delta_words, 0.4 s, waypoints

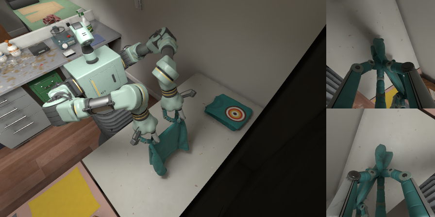R -80 624 325, 16 98 -16, -67 22 71, 2, tips 0 -10 143, 7 5 142, -7 5 142. L 23 622 424, 15 97 -17, 67 -23 -71, 0, tips 0 12 144, 4 -4 141, -6 -4 142. Base. Camera 901, -4 78 62, 100 6 0

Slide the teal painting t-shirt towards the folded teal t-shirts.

R left 7 up 23 away 8 tipaway 1 tipleft 1 open 19t500523485i473484476m527484476 L left 7 up 22 away 8 tipleft 1 open 24t500477484i475516477m527516475 B500500500
